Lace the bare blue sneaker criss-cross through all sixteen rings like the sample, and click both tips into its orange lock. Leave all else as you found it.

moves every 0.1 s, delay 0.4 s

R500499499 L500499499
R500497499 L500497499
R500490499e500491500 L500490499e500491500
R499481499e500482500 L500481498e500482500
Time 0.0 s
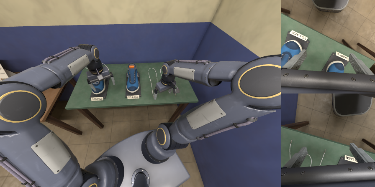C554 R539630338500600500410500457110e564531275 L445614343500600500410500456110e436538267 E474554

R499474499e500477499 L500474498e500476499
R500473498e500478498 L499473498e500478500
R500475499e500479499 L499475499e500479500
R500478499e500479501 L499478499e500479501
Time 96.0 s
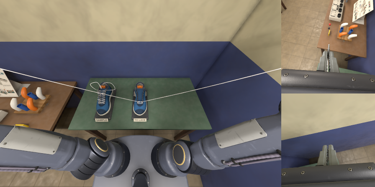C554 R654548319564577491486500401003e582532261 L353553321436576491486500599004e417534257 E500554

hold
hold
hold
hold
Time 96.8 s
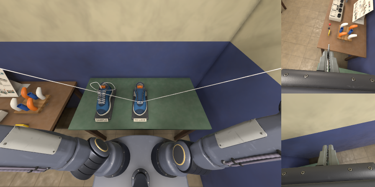C554 R654548319564577491486500401003e582532261 L353553321436577491486500599004e417534257 E500554

R482567510505512514500 L558518510510480490500
R482564510505512513500 L556518511510481491500
R483564510506512513500 L556518510510481491500
R483566511506512513500 L556517510510481491500
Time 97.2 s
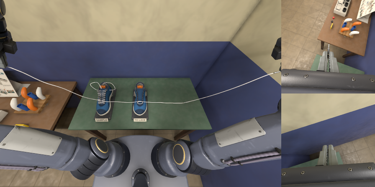C554 R648573324549586487470503405003e583533263 L374560325447584487463491592004e416535259 E500554

R483566510505512513500 L556517510510481491500
R482566511505512513500 L555518511510481491500
R482564511506511513500 L554517510510481490500
R481565511506511513500 L554517509510481490500
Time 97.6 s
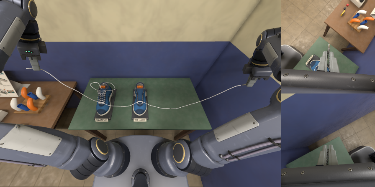C554 R641600329530595487454502411003e585535268 L397567330461591487438484577004e416535262 E500554

R481566510506512513500 L554517509510481491500
R482564510505512513500 L552517509510481491500
R480560507505514511500 L548519508510480492500
R477556503504517509500 L545522507509478493500e499501506
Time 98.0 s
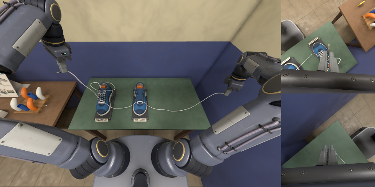C554 R633629333509599491439498421003e589540278 L420575335476597492418484555004e416535265 E500554

R473547497503521506500 L537526506507475494500
R470541492501524504500 L530529504505473495500
R467534486499527502500 L523533502503471497500
R464529481498530500500 L520536501502469498500
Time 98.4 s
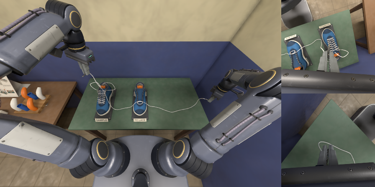C554 R626652337493600497427493432003e595548287 L438582338486599499406487531004e417535267 E500554

R462527479497532499500 L518538500502467498500
R462525479497532498500 L518538499502467498500
R462526479497532498500 L518538497502467498500
R461526480497532498500 L519538496501467498500
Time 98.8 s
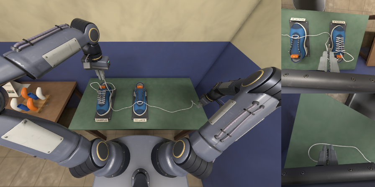C554 R614669333488599501408489463003e594550291 L451595340492600501401492492004e417536272 E500554

R461524482497531499500 L520537496501467498500
R461521485497530499500 L520537496502468498500
R459518488497527499500 L521538494502468498500e504507518
R456516492498525498500 L522539493501467498500
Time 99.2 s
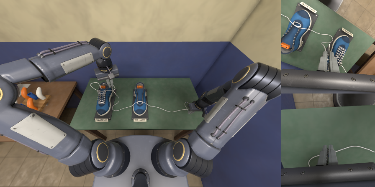C554 R598681324491600501401491509003e587550298 L459611340494600500415494447004e419538277 E500554

R455512497499522498500 L523538493501467498500
R454508500499519499500 L524537495501467499500
R453506501499518499500 L526535498501469502500
R452505503500518498500 L528534504500471506500
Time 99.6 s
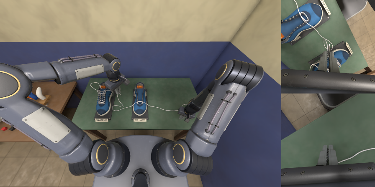C554 R581689319494600500413494548003e577554307 L467627338496600499448497415004e421540285 E500554

R453505504500517498500 L529531512498475510500
R453506503500517499500 L530529518496477514500
R454506503500517499500 L530525521495481517500e556535545
R457505503500516499500 L529524522494483518500
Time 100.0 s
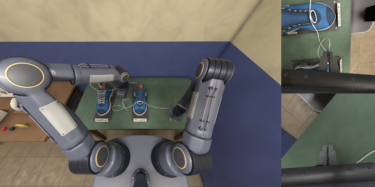C554 R560693320497600500432498573003e560556314 L479644337494600498495497400004e431544297 E500554

R471506502500510499500 L524523520495487515500
R490507500500504499517 L518521514496491511500
R499504499500501500500 L512520508498495506500
L507518504499497502500
